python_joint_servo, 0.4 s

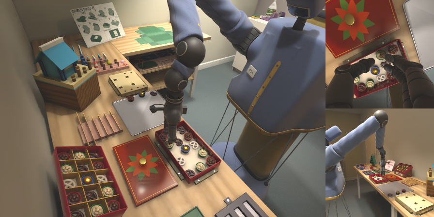R joints 129 6 -119 110 -54 28 -59, 636 121 87, 0 1 -100, -30 -95 0, 25, tips 0 -25 177, 15 23 178, -15 23 178. Torso joints 498. Base. Camera 855 599 674, -26 -71 -65, -95 31 5
arm.servo_j([2.244, 0.104, -2.079, 1.922, -0.938, 0.488, -1.029])
arm.gripper.move(0.025)
arm.move_thumb(0.000, -0.025, 0.177)
arm.move_index(0.015, 0.023, 0.178)
arm.move_middle(-0.015, 0.023, 0.178)
torso.move(0.498)
base.move(0.000, 0.000, 0.000)

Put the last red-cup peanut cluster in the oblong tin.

arm.servo_j([2.251, 0.279, -2.145, 1.980, -0.986, 0.459, -0.875])
arm.move_index(0.015, 0.023, 0.179)
arm.move_middle(-0.015, 0.022, 0.179)
torso.move(0.499)
